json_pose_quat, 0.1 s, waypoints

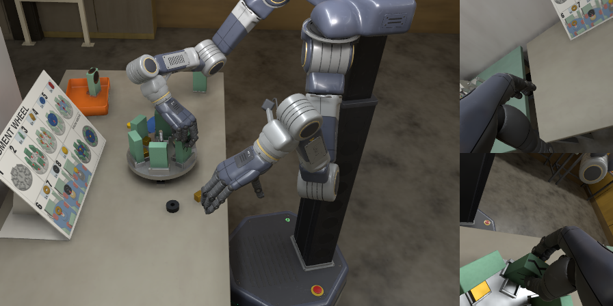R 395 32 133, 0 0 -100, -75 66 0, 19, tips 15 29 124, 23 63 126, 6 64 125, -10 40 63, -21 40 57. L 341 420 274, 0 0 -100, -100 0 0, 96, tips 15 12 123, 21 -106 124, 4 -106 125, -13 -107 122, -28 -104 102. Base. Camera 527 1099 987, -19 -74 -64, -98 22 4
{"right": {"position": [0.395, 0.032, 0.133], "rotation": [0.002, 0.413, -0.911, 0.001], "gripper": 0.019, "thumb": [0.015, 0.029, 0.124], "index": [0.023, 0.063, 0.126], "middle": [0.006, 0.064, 0.125], "ring": [-0.010, 0.040, 0.063], "little": [-0.021, 0.040, 0.057]}, "left": {"position": [0.341, 0.420, 0.274], "rotation": [0.000, 0.707, -0.707, 0.002], "gripper": 0.096, "thumb": [0.015, 0.012, 0.123], "index": [0.021, -0.106, 0.124], "middle": [0.004, -0.106, 0.125], "ring": [-0.013, -0.107, 0.122], "little": [-0.028, -0.104, 0.102]}, "base": [0.000, 0.000, 0.000]}

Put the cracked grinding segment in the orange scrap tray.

{"right": {"position": [0.397, 0.031, 0.173], "rotation": [0.002, 0.412, -0.911, 0.002], "gripper": 0.005, "thumb": [0.018, 0.056, 0.114], "index": [0.021, 0.048, 0.121], "middle": [0.006, 0.051, 0.120], "ring": [-0.010, 0.040, 0.059], "little": [-0.021, 0.040, 0.054]}, "left": {"rotation": [0.000, 0.707, -0.707, -0.001]}}
